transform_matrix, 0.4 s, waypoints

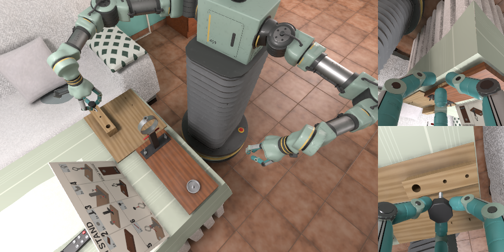R 625 -334 929, 1 0 -100, -81 -58 -1, 27, tips 0 -22 145, 19 11 145, -17 11 144. L 386 359 912, 12 -45 -88, 54 78 -33, 16, tips 0 16 147, 14 -8 146, -14 -8 146. Base. Camera 776 347 1656, -39 -31 -87, -61 79 -1
right matrix: 0.580 -0.815 0.009 0.625 -0.815 -0.580 -0.001 -0.334 0.006 -0.006 -1.000 0.929; gripper: 0.027; thumb: 0.000 -0.022 0.145; index: 0.019 0.011 0.145; middle: -0.017 0.011 0.144
left matrix: -0.834 0.538 0.123 0.386 0.434 0.778 -0.455 0.359 -0.340 -0.326 -0.882 0.912; gripper: 0.016; thumb: 0.000 0.016 0.147; index: 0.014 -0.008 0.146; middle: -0.014 -0.008 0.146
base: 0.000 0.000 0.000

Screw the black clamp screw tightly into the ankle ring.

right matrix: 0.946 -0.323 0.008 0.612 -0.323 -0.946 0.003 -0.262 0.007 -0.005 -1.000 0.983; gripper: 0.012; thumb: 0.000 -0.002 0.134; index: -0.007 -0.004 0.128; middle: 0.007 -0.004 0.128
left matrix: -0.835 0.537 0.122 0.386 0.434 0.778 -0.455 0.359 -0.339 -0.326 -0.882 0.912
base: 0.000 0.000 -0.001
